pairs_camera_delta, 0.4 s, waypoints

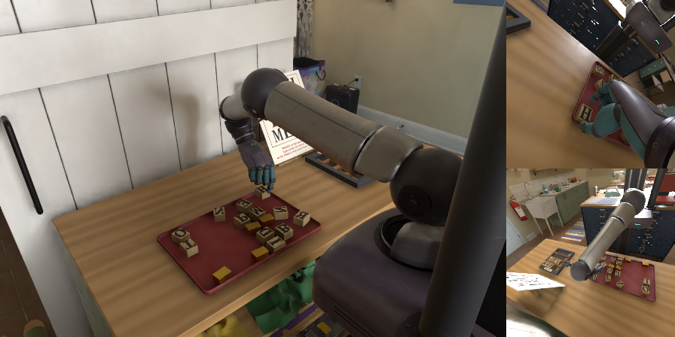R 28 48 1124, 4 87 49, 58 38 -72, 27, tips 15 18 125, 15 76 125, 6 44 74, -10 40 66, -22 39 60. Base. Camera 636, -3 -87 -49

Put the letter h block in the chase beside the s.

position x=-1 y=+12 z=+6 rotation rx=-0.1 ry=-0.3 rz=-0.2 grip=-8 thumb thumb_x=+0 thumb_y=+6 thumb_z=+0 index index_x=+0 index_y=-5 index_z=+0 middle middle_x=+0 middle_y=+0 middle_z=+0 ring ring_x=+0 ring_y=+1 ring_z=-1 little little_x=+1 little_y=+0 little_z=+0 | base forward=+0 left=+0 turn_left=+0.0
